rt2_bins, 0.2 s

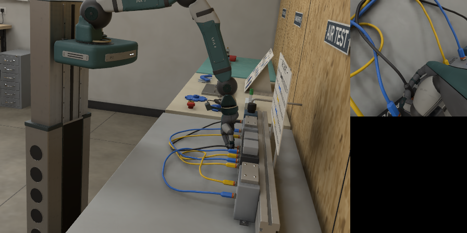R 586 142 46, 49 -45 -75, -30 72 -63, 0, tips 19 36 105, 19 58 107, 5 41 64. Base. Camera 978 -1271 582, -39 88 -28, 90 43 9

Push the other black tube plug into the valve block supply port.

0 133 128 129 128 128 128 255 128 128 128 128 128 128 128 128 128 128 128 128
